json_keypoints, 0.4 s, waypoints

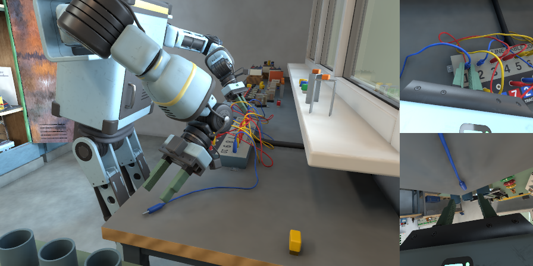R 342 -473 48, -41 -66 -63, 85 -52 0, 52. L 452 192 76, 59 -24 -77, -39 -92 -1, 11. Base. Camera 559 -946 347, -25 92 -32, 96 26 2
{"right": {"points": [390.4, -393.5, 123.4, 310.9, -454.5, 48.2, 372.5, -491.9, 48.0]}, "left": {"points": [380.7, 220.9, 168.5, 445.7, 177.6, 76.1, 457.9, 206.2, 76.4]}, "base": [0.0, 0.0, 0.000]}

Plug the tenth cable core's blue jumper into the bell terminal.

{"right": {"points": [390.6, -393.3, 123.4, 311.1, -454.3, 48.1, 372.7, -491.8, 48.0]}, "left": {"points": [379.6, 226.4, 162.5, 451.8, 185.0, 75.6, 459.6, 203.4, 75.6]}}
